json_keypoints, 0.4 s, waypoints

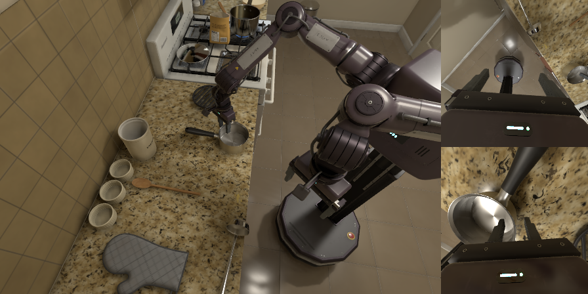R 396 -553 965, -1 10 -99, 5 -99 -10, 42. L 510 -61 1273, 0 0 -100, 0 -100 0, 110. Camera 819 1 1822, -33 -46 -83, -81 59 0
{"right": {"points": [397.2, -565.4, 1084.2, 394.8, -522.0, 968.0, 398.0, -583.9, 961.6]}, "left": {"points": [510.1, -61.5, 1392.6, 510.0, -126.4, 1272.5, 510.1, 3.6, 1272.7]}}

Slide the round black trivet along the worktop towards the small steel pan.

{"right": {"points": [376.7, -599.4, 1137.8, 386.6, -552.8, 1021.0, 383.1, -630.8, 1015.7]}, "left": {"points": [508.8, -60.6, 1393.0, 509.0, -125.6, 1273.0, 509.0, 4.4, 1273.0]}}
